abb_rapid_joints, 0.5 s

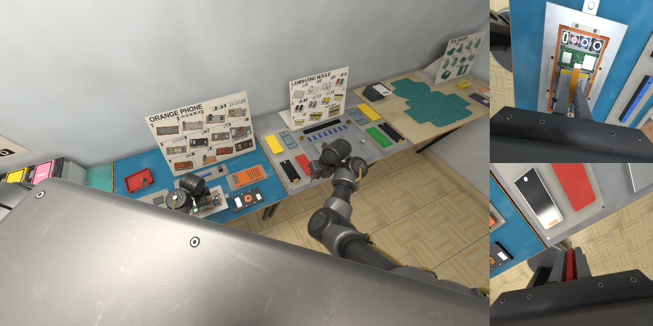R joints 26 -10 22 76 -68 -109 -150, 532 -211 141, 0 0 -100, 36 -93 0, 16. L joints -13 -4 13 106 -25 -92 -42, 315 278 43, 0 0 -100, 80 60 0, 11. Torso joints 945. Base. Camera 116 18 841, 50 13 -86, 26 -97 0
T_ROB_R: MoveAbsJ [26.0,-10.2,21.6,76.2,-67.8,-109.5,-150.3], vmax, fine, tool0;
T_ROB_R: g_MoveTo 15.9;
T_ROB_L: MoveAbsJ [-13.4,-4.0,12.6,105.9,-24.6,-92.0,-41.6], vmax, fine, tool0;
T_ROB_L: g_MoveTo 11.2;
Set_torso [945.3];
Set_base [0.0,0.0,0.0];

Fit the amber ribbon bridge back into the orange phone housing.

T_ROB_R: g_MoveTo 0.4;
T_ROB_L: MoveAbsJ [-13.4,-2.9,11.6,104.0,-24.3,-90.2,-40.6], vmax, fine, tool0;
T_ROB_L: g_MoveTo 8.9;
